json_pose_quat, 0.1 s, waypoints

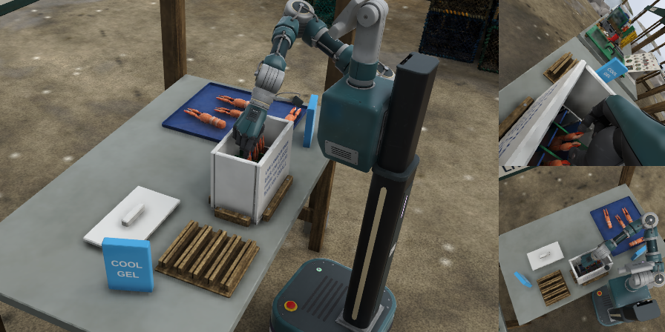R 284 197 173, 14 2 -99, -18 98 -1, 14, tips 15 27 124, 15 66 126, 7 45 66, -10 41 59, -22 41 53. Base. Camera -419 1312 1063, 43 -69 -58, -83 -55 4
{"arm": {"position": [0.284, 0.197, 0.173], "rotation": [0.070, -0.090, 0.993, 0.002], "gripper": 0.014, "thumb": [0.015, 0.027, 0.124], "index": [0.015, 0.066, 0.126], "middle": [0.007, 0.045, 0.066], "ring": [-0.010, 0.041, 0.059], "little": [-0.022, 0.041, 0.053]}, "base": [0.000, 0.000, 0.000]}

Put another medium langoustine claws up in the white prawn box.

{"arm": {"position": [0.284, 0.196, 0.173], "rotation": [0.069, -0.088, 0.994, 0.006], "gripper": 0.000, "thumb": [0.016, 0.030, 0.123], "index": [0.015, 0.063, 0.125], "middle": [0.007, 0.043, 0.067], "ring": [-0.010, 0.042, 0.059], "little": [-0.021, 0.040, 0.054]}, "base": [0.000, 0.000, 0.001]}
